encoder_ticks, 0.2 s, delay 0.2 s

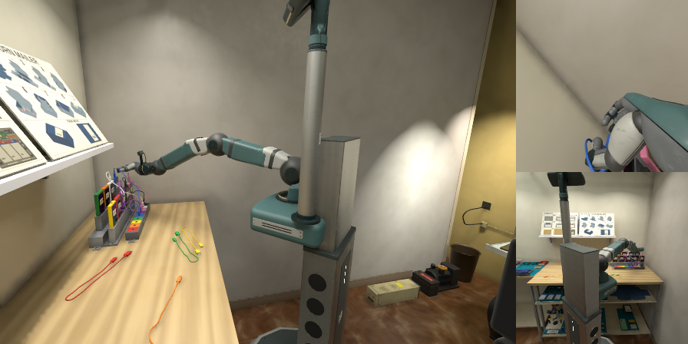R joints -10 70 48 -18 84, 934 196 236, 66 73 -19, 74 -67 -3, 15, tips 18 24 106, 17 66 108, 6 44 74. Torso joints 650. Base. Camera -320 871 501, 52 -83 -20, -84 -53 3
1930,2841,2592,1844,3009,15,18,24,106,17,66,108,6,44,74,650,0,0,2048

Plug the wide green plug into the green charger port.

1974,2682,2877,1717,3010,13,18,27,106,17,66,108,6,44,74,650,0,0,2048
